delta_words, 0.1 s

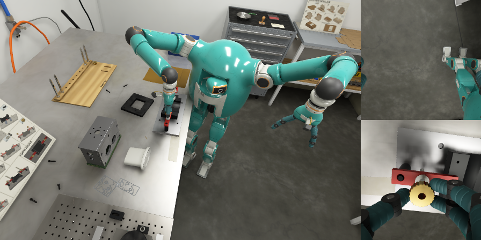R -5 777 733, 0 100 0, -2 0 100, 21, tips 0 -20 145, 12 18 147, -12 18 146. L 499 611 494, 0 100 -1, -86 1 50, 126, tips 0 75 145, 12 -74 147, -12 -74 147. Base. Camera 1804, 6 75 66, 100 -8 0

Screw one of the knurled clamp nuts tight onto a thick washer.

R down 1 tipaway 0 close 15t500510496i500491497m500493498 L right 0 B500500500
